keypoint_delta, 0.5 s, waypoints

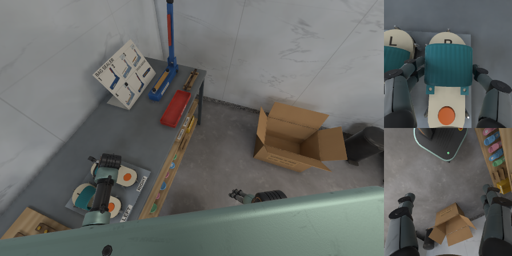R 222 722 74, -1 100 6, -63 -5 77, 126, tips 0 -75 146, 12 74 147, -12 74 147. L -437 784 262, -51 84 20, 34 -1 94, 88, tips 0 54 146, 12 -50 147, -12 -51 147. Base. Camera 1678, 0 84 54, 100 0 0

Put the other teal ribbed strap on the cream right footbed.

Ri500500500m500500500 L500518503494502484505500511t500487500i500511500m500512500 B500500500
